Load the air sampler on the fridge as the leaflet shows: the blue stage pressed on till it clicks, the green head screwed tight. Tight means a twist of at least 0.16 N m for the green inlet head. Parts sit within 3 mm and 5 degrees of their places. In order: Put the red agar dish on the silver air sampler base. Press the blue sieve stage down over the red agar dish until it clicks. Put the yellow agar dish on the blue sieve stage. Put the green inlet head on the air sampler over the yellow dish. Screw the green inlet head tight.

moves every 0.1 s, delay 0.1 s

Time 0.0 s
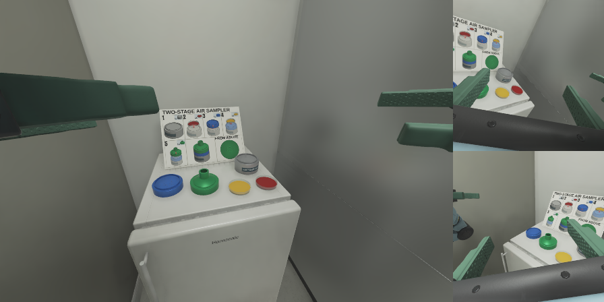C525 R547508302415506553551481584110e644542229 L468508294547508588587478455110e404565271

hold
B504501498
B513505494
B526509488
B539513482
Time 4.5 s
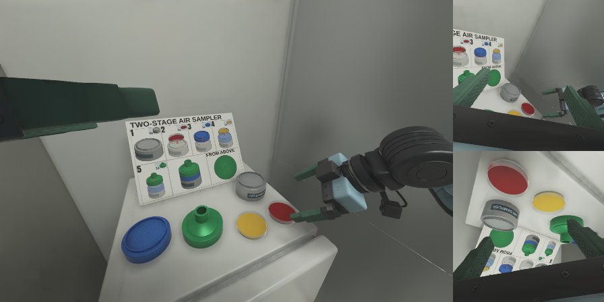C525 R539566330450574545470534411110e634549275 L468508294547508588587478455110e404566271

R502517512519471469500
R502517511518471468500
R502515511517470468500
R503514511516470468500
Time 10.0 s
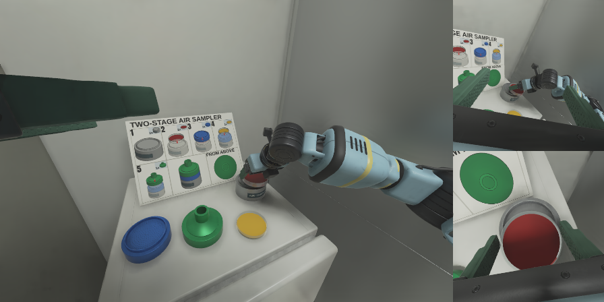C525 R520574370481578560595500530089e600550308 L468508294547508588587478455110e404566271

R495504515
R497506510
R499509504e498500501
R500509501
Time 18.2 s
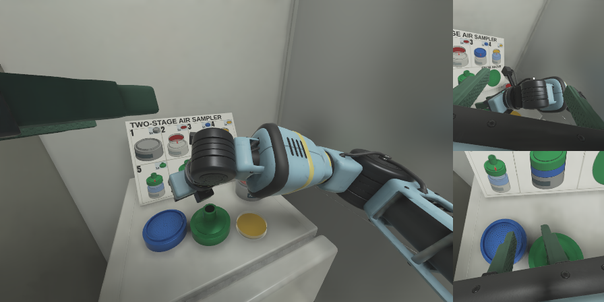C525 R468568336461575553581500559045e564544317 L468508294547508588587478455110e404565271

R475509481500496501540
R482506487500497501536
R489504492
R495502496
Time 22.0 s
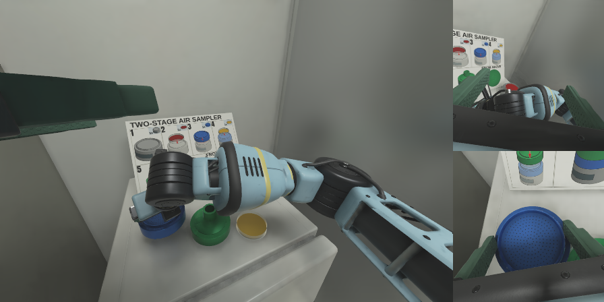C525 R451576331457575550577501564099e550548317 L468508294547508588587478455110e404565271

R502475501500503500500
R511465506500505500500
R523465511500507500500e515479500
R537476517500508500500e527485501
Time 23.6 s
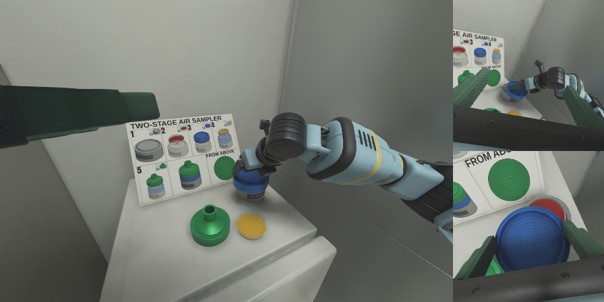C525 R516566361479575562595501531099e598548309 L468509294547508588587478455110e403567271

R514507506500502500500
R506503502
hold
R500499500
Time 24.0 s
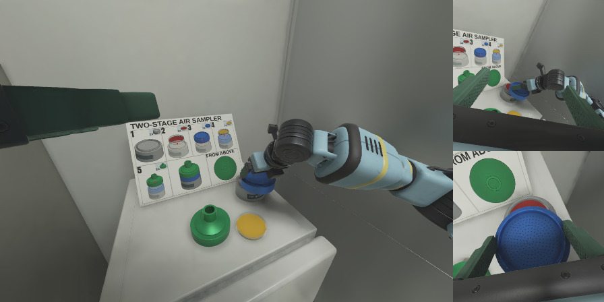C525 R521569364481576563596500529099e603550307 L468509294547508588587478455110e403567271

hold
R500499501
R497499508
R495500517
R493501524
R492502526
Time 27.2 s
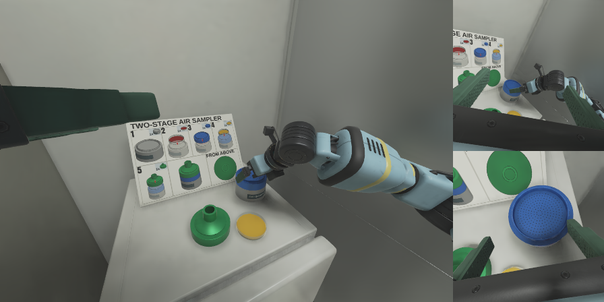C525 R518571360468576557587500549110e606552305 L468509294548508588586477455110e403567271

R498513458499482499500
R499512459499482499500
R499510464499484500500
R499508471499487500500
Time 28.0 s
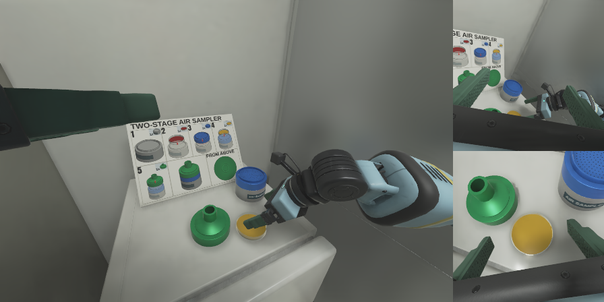C525 R517580332449577538560499580110e619555295 L468509294547508588587478455110e403567271

hold
R500500500
R500501501
R497507503
R494514505
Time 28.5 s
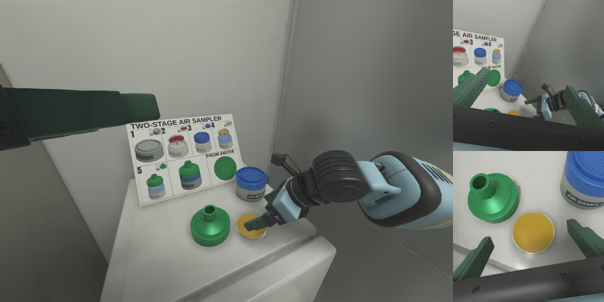C525 R517580332449577538559500581110e619555295 L468509294547508588587478455110e403567271

R492520507
R491522508
R493521507
R495518504
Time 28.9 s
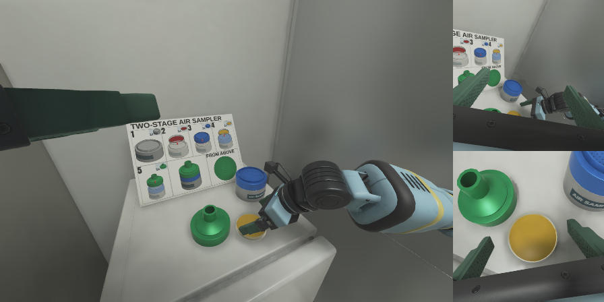C525 R514588335449577538559500581110e616558297 L468509294547508588587478455110e403567271

R497514502
R498510501
R499506501
hold
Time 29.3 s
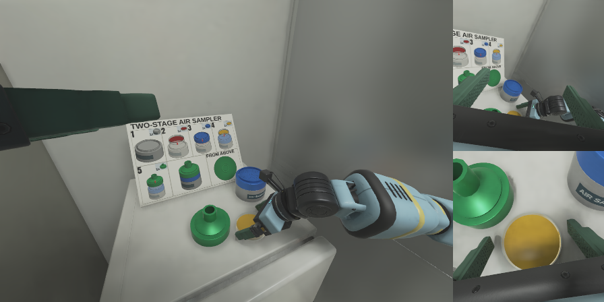C525 R512594336449577538559500581110e615561297 L468509294547508588587478455110e403567271

hold
hold
R500499500500499500494
hold
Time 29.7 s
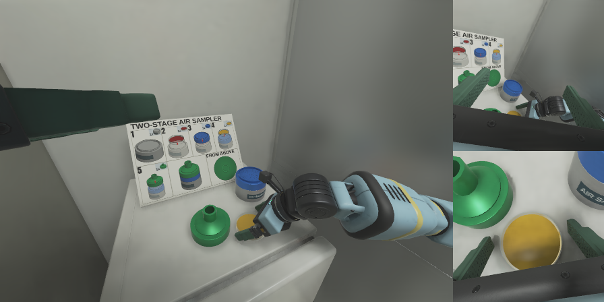C525 R512595336448577538559500581108e615562297 L468509294547508588587478455110e403567271

R500500500500500500494
hold
R500500500500500500494
R500500500
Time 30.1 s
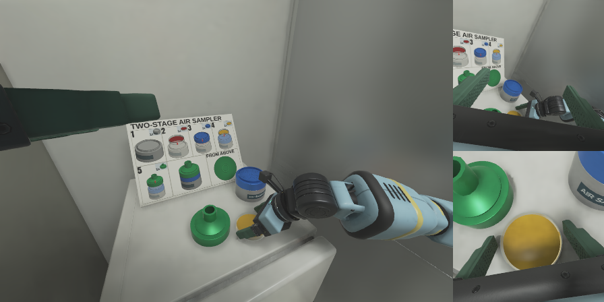C525 R512595336448577538559500581092e615561297 L468509294547508588587478455110e403567271

R500500500500500500494
hold
R500500500500500500494
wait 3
R500491501500501500500e499492502
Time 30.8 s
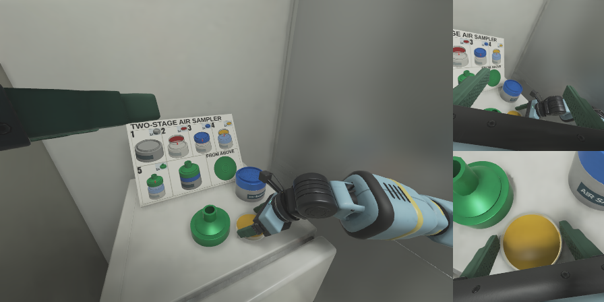C525 R512595336448577538559500581089e615561297 L468509294547508588587478455110e403567271

R501480503500503500500
R502471508500508499500
R503466513500514499500
R504464516500517500500
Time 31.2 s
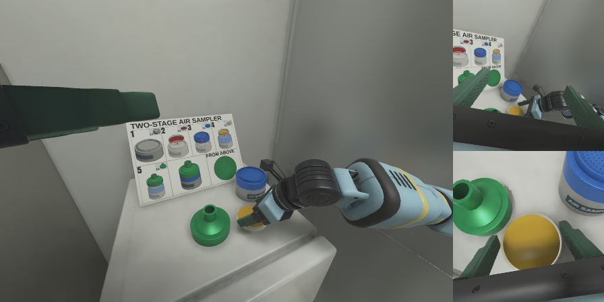C525 R513585339452577542565499576089e614557299 L468509294547508588587478455110e403567271

R505465519500517500500
R506470524500517500500
R507477530501518500500
R509487537501517500500
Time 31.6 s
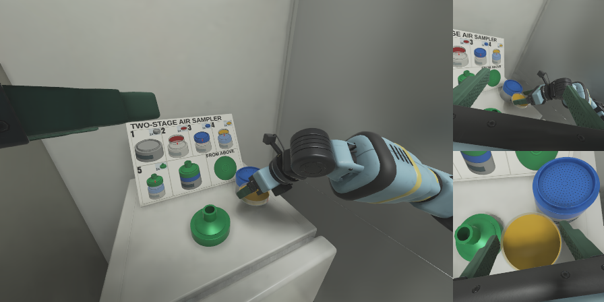C525 R515571348464577553583500556089e608552304 L468509294547508588587478455110e403567271

R510494540500516499500
R509499537500514499500
R507500531501512500500
R505500522501508500500e492495504
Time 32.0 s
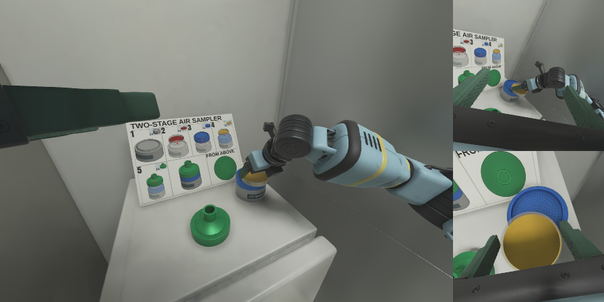C525 R519568364478578559593500536089e601550307 L468509294547508588587478455110e403567271

R503500514501505500500e496496502
R502499507
hold
R500500500500500500500
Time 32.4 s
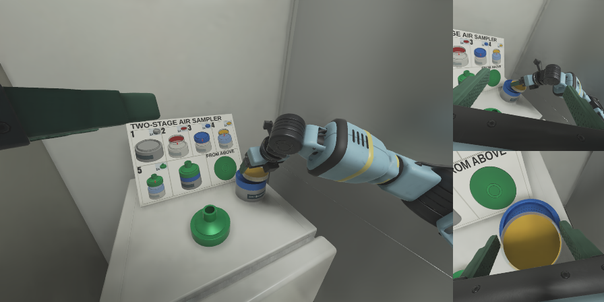C525 R520568369481577561596500529089e599549309 L468509294547508588587478455110e403567271

hold
R500501501
R497501509
R494503517
R494507517
R496509511
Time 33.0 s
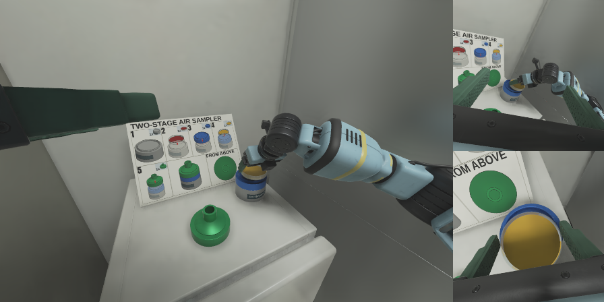C525 R519569373482577561596500529089e597549310 L468509294547508588587478455110e403567271

R498510505
R499509501500500500521
R500506500
hold
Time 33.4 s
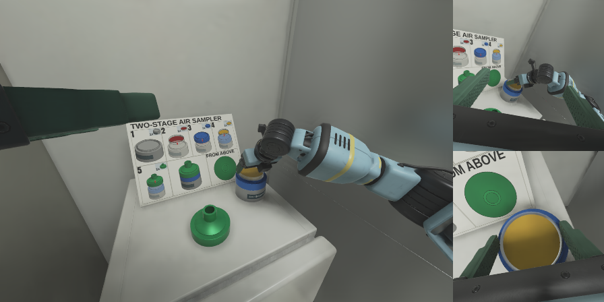C525 R517573376482577561596500529089e595551311 L468509294547508588587478455110e403567271

hold
hold
hold
R501491497
R500483494500500500494
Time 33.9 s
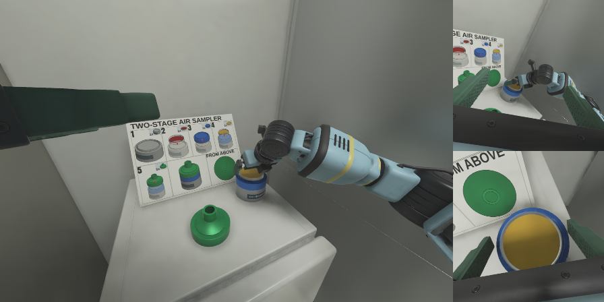C525 R518574376482577561596500529110e595551311 L468509294547508588587478455110e403567271

R494483487496501499500
R485489479491502498494
R477499473487502498500
R472506470485503497494
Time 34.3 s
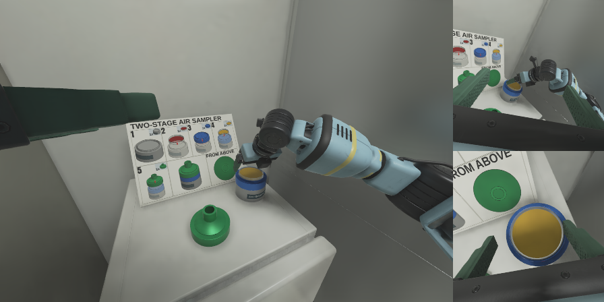C525 R515568370483581556596500528098e592548312 L468509294547508588587478455110e403567271

R471509468484503497500
R470509467483503497494e467495508
R471508466483503496500e465495507
R471507466484503496494e466494505
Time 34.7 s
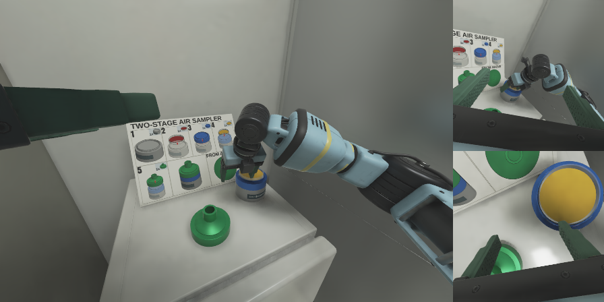C525 R502571357489593536597503524086e578546316 L468509294547508588587478455110e403567271

R472506467484503496500e467489503
R473505469485503496494e469485501
R477505472487503496500e475485499 Le500500500
R482504478489502497496e479490499
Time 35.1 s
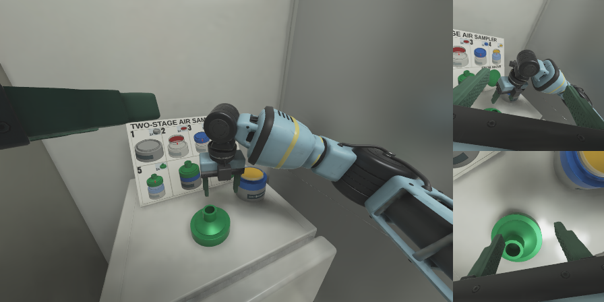C525 R490574342496599513598501519074e564541317 L468509294547508588587478455110e403567271

R488502484492502498500e486495499
R492501490495501499500e491496500
R496501495
hold
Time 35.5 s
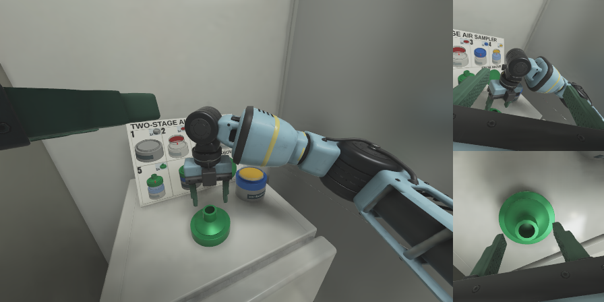C525 R484575334500600500599500516070e557538317 L468509294547508588587478455110e403567271

R500500500
hold
R500501500
R500508500
R500515499
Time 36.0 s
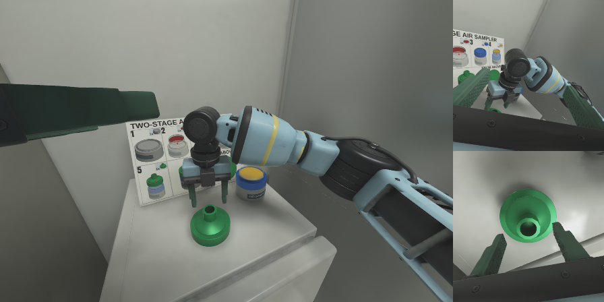C525 R484575334500600500599500516070e557538317 L468509294547508588587478455110e403567271

R500519499
R500519500
R500517500
R500513500
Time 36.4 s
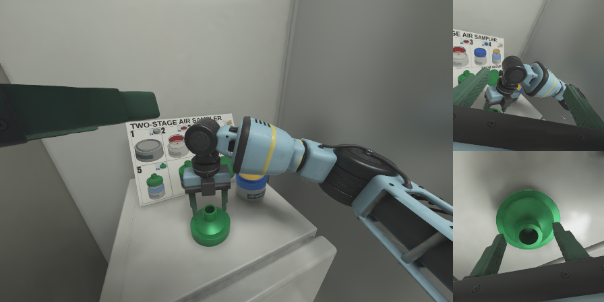C525 R484583334500600500599500516070e558542317 L468509294547508588587478455110e403567271

R500507499
hold
hold
R500500500501500501492
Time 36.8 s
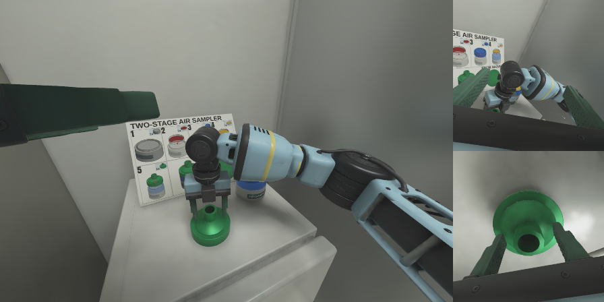C525 R484586334500600500599500516070e558544317 L468509294547508588587478455110e403567271

hold
R500500500500500500500
R500500501500500499492
hold
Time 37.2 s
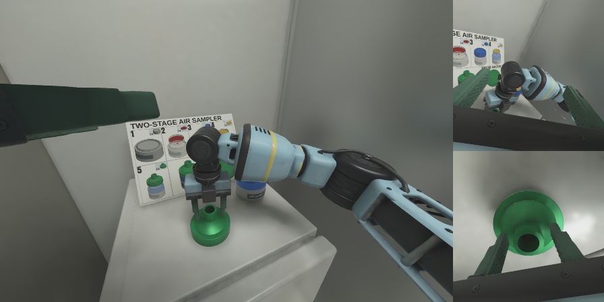C525 R484586334499600501599500516062e559544318 L468509294547508588587478455110e403567271

R500500500500500500492
hold
R500500500500500500492
hold
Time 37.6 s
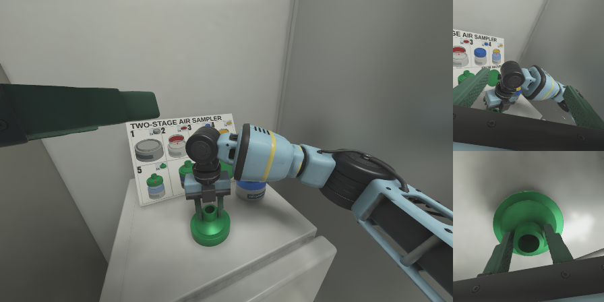C525 R484586334500600501599500516046e558544317 L468509294547508588587478455110e403567271

R500500500500500500492
hold
hold
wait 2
R501491502
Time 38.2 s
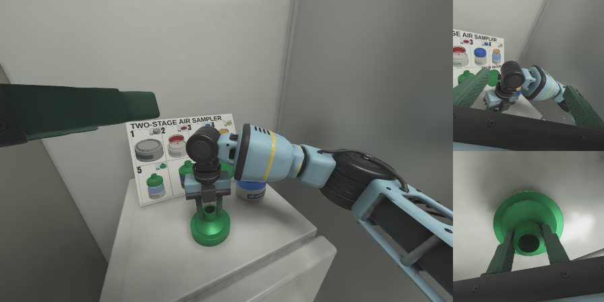C525 R484586334500600501599500516040e559544317 L468509294547508588587478455110e403567271

R504481505500501500500
R510472512e506482498
R518468520500502500500e509482498
R522466525500503500500e510483497
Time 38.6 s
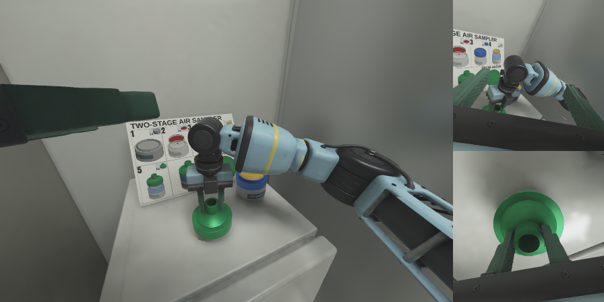C525 R486580336500600501599500515040e559541317 L468509294547508588587477455110e403567271

R523467526500503500500e508476496
R524467528500503500500e509475494
R525468528500503500500e505480495
R527476530500503500500
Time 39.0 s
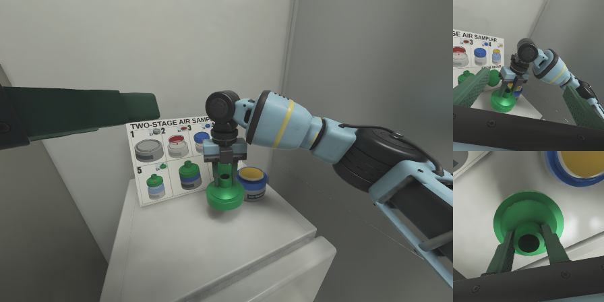C525 R496565348500600500599500511040e563531315 L468509294547508588587478455110e403567271

R529483533
R530491534500502500500
R529496533500503500500
R525499529
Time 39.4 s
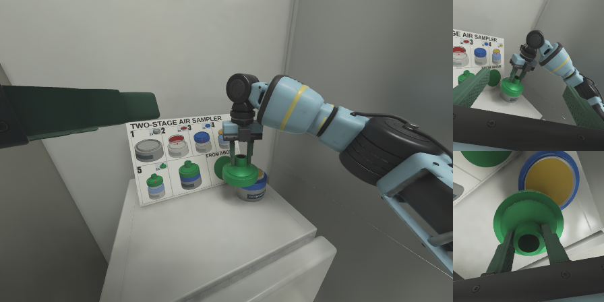C525 R508558362499600500600501508040e564528315 L468509294547508588587478455110e403567271

R519500523501502499500
R513499516
R509499510
R505499504
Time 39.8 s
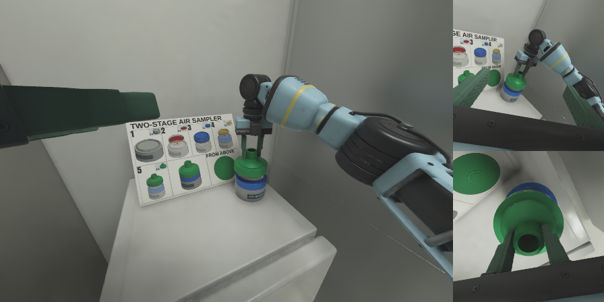C525 R517558372500600500600500505040e562528315 L468509294547508588587478455110e403567271

hold
R500499500
hold
R499500500500500500507
R499506501
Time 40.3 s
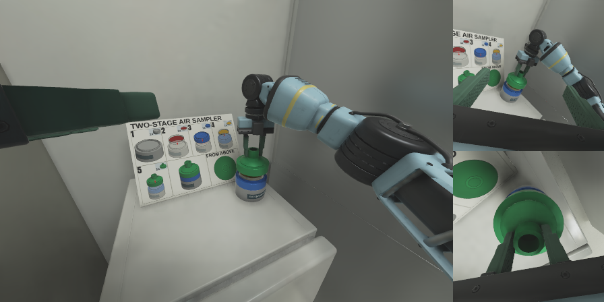C525 R518558374500600500600500505040e562528315 L468509294547508588587478455110e403567271

R499511501
R500512501e505503500
R500509500
R500505500
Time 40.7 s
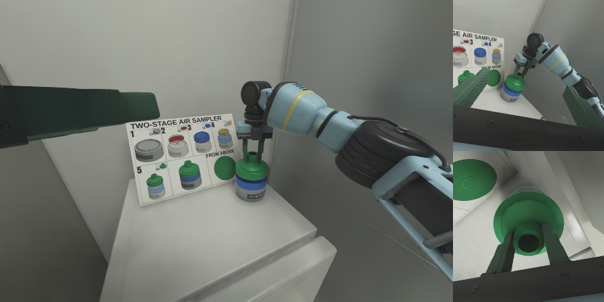C525 R518562374500600501600500505040e563530315 L468509294547508588587478455110e403567271

R500505500
R500505500
R500504499
R499503500
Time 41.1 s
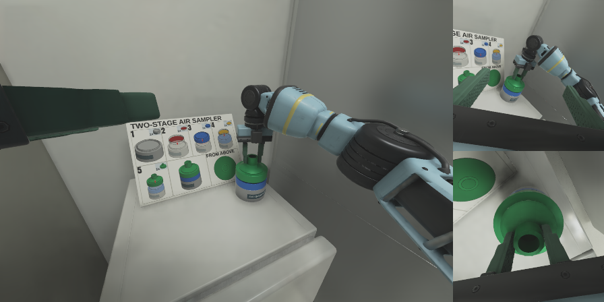C525 R518564374499600501600501505040e564531315 L468509294547508588587478455110e403567271

R499503500500500500500
hold
hold
R499503500500500500514
